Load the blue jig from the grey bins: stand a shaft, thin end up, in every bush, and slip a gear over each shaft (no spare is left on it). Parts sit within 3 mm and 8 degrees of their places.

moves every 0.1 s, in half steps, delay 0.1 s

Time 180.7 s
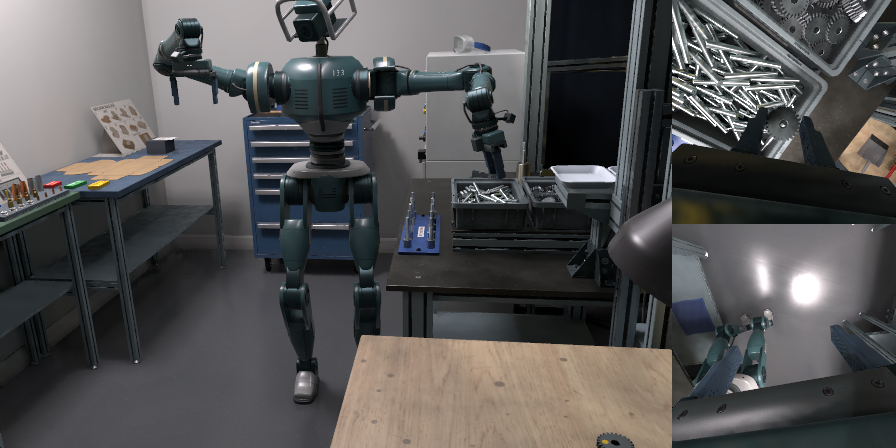C517 R390545724501600500400501507110e356514786 L603597662524597497521492403041e609536736

L368534497500466522500
L378550498502470521500
L393564499501474516500
L420574499501482512500
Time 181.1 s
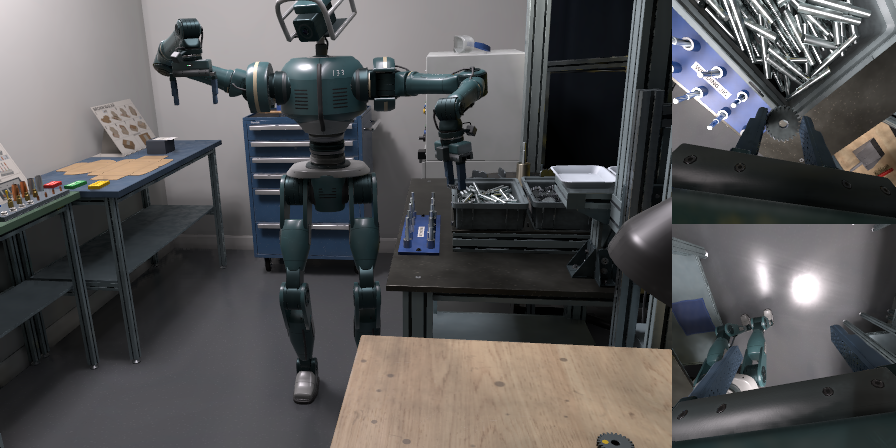C517 R390545724501600500400501507110e356514786 L575605661509600501545497411041e603539728

L447572500500490507500e477522477
L474554501
L493530500
L500514500500500500500
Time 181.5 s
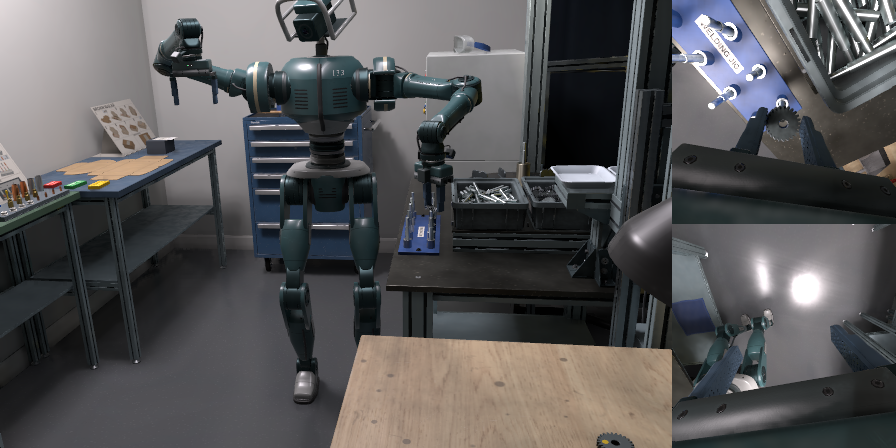C517 R390545724501600500400501507110e356514786 L562620661504600503553500415041e597545722

hold
hold
hold
L500502500499500503500
L498506497496500508500
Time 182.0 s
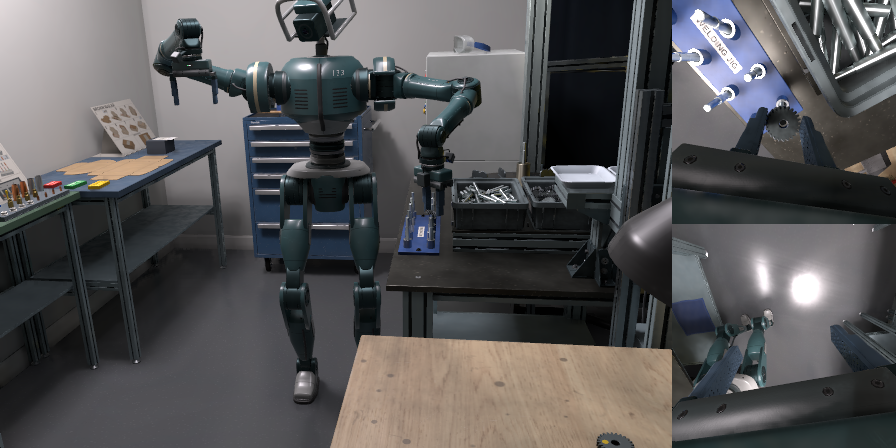C517 R390545724501600500400501507110e356514786 L562621661504600503553500415041e597545722

L498510497494500509500
L496510498494500506500
L496508498
L495504496
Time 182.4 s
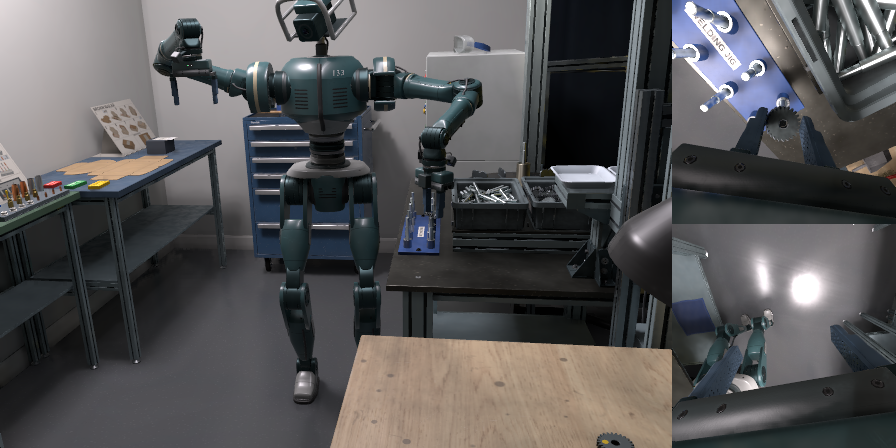C517 R390545724501600500400501507110e356514786 L562623661499600499553500415041e599546724

L495504496
L496504498503500498500
L497504499506500494500
L497504499508500487500
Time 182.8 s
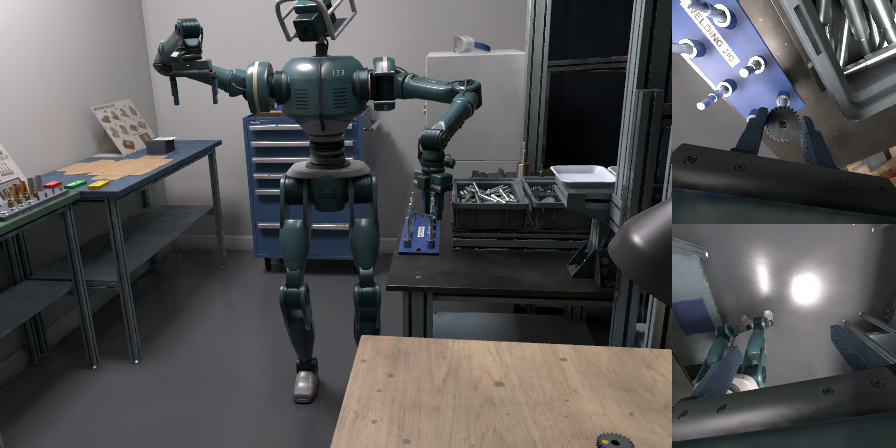C517 R390545724501600500400501507110e356514786 L561624660499600500553501415041e598547723

L500504500511500481500
L500506500513500477500
L503508501513500477500
L500508500510500483500
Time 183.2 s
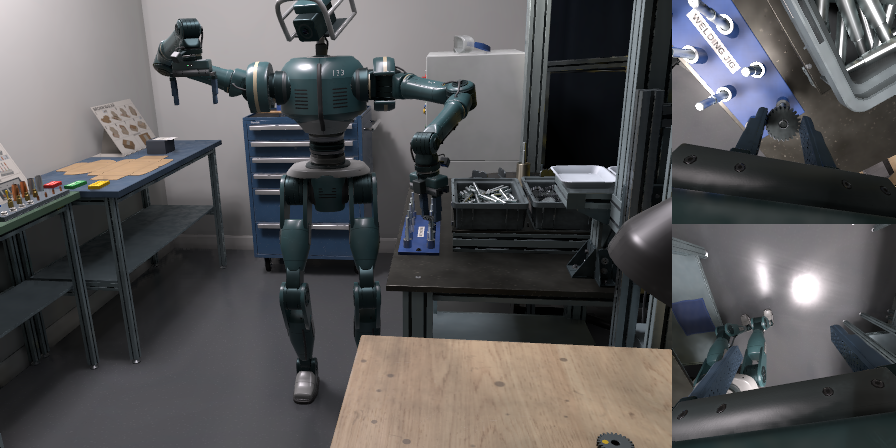C517 R390545724501600500400501507110e356514786 L561626660514599509554500416041e589547716

L500510500506500491500
L500510500502500496500
L501510502
L500508500
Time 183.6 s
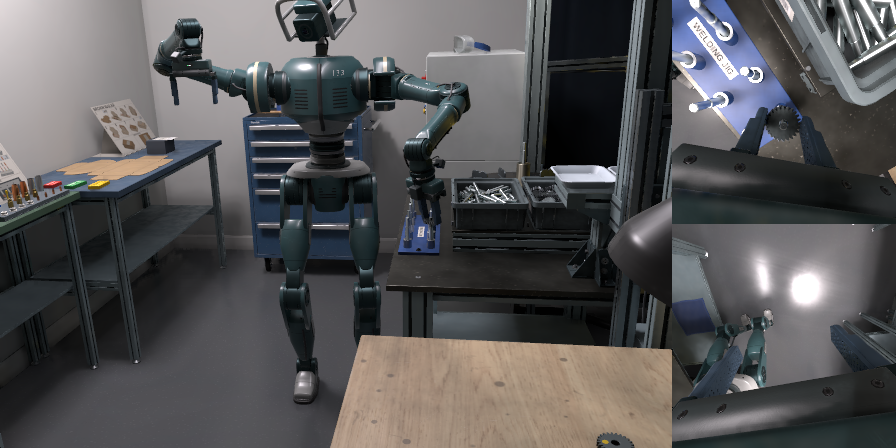C517 R390545724501600500400501507110e356514786 L561627660520597513554500416041e587548714

L500508500
L500510500
L500510500
L500510500
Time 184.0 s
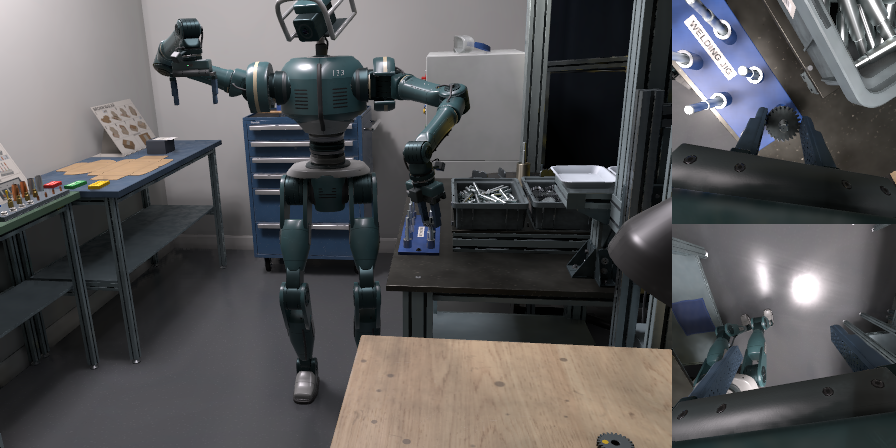C517 R390545724501600500400501507110e356514786 L561630660520597513553500416041e586549714

L500508500
L500508500
L500500500
hold
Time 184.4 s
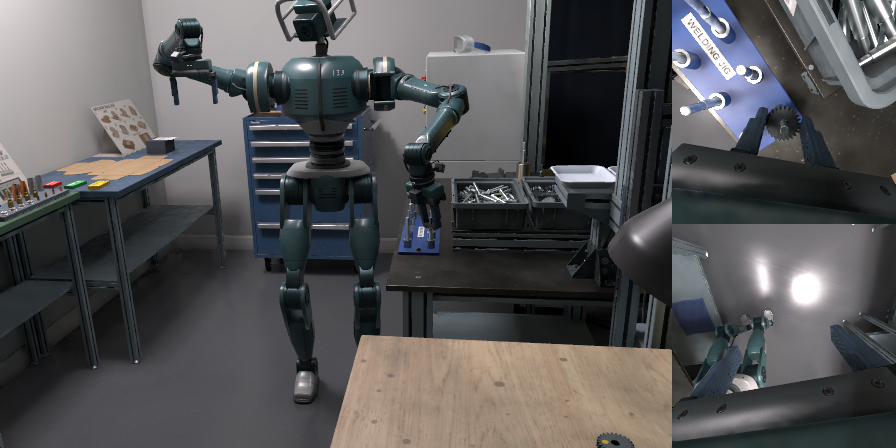C517 R390545724501600500400501507110e356514786 L561630660520597513554500416041e586549713

hold
hold
hold
hold
L500502500500500500514
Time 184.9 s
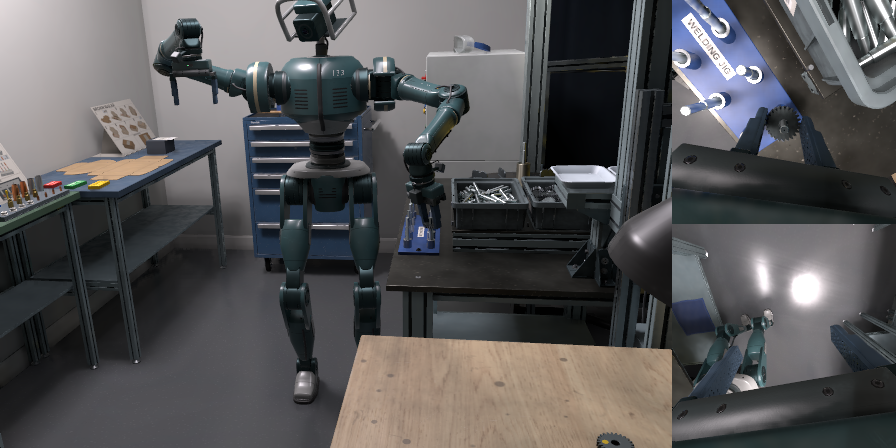C517 R390545724501600500400501507110e356514786 L561630660520597513553500415041e586549713

L500502500500500500508
hold
hold
L500498500
L500486500
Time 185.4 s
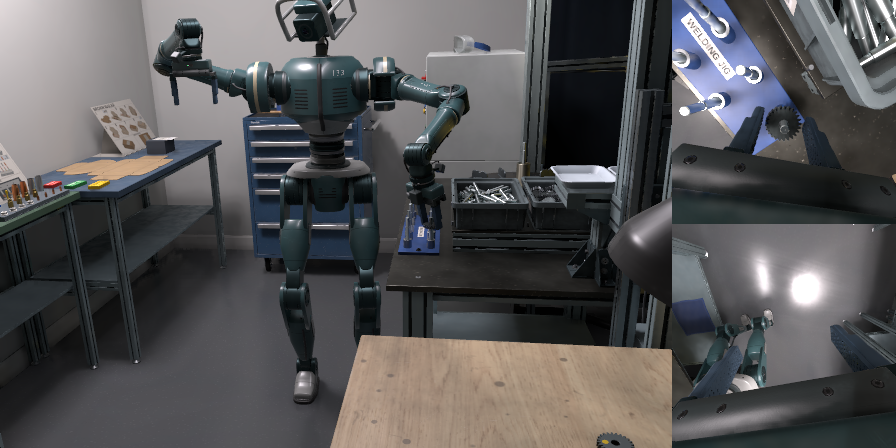C517 R390545724501600500400501507110e356514786 L561631660520597513553500415049e586549713

L500470500
L503440501500502500500
L508408502500506500500
L528396503498514501500
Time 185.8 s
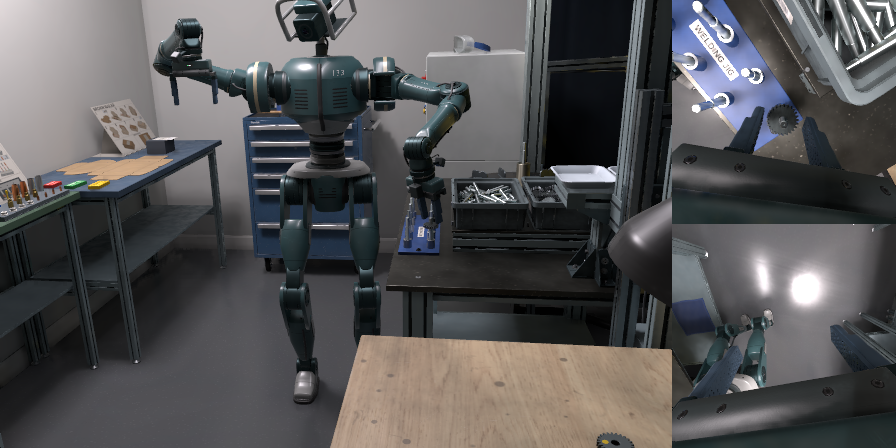C517 R390545724501600500400501507110e356514786 L561624660520597513553500415049e588546714

L553402507498524501500
L581422513497530502500
L603446517497534502500
L619468519497534499500
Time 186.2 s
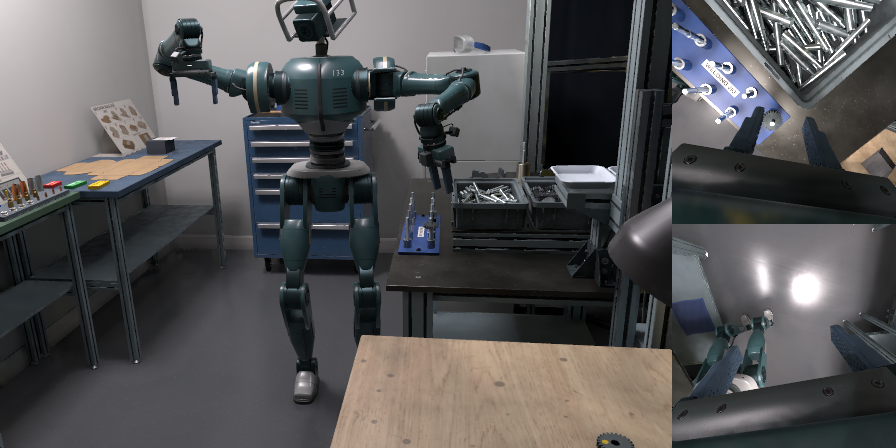C517 R390546724501600500400501507110e356514786 L572603662521598507539499408049e598537722

L624482520496534498500
L624492520496536498500
L625496521496536498500e540500567
L627498520496536498500e535500566
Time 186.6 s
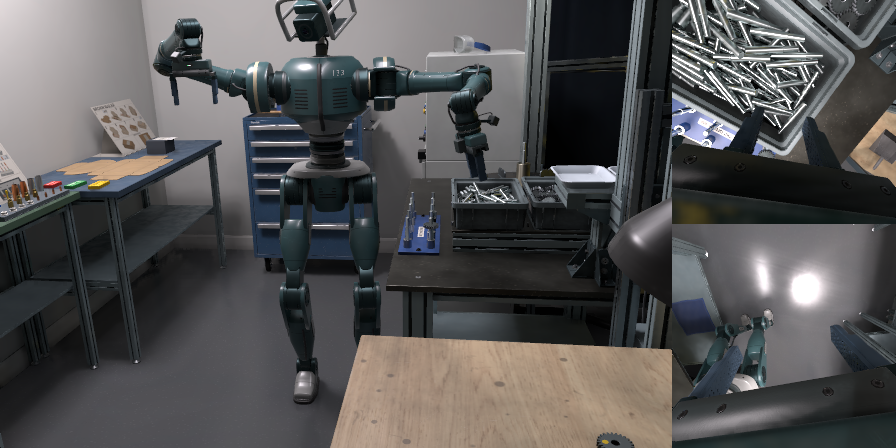C517 R390545724501600500400501507110e356514786 L601598666522598498510495401049e612537741

L627502520495534496500
L627504520497534495500
L627504520497536495500
L624504520496536493500
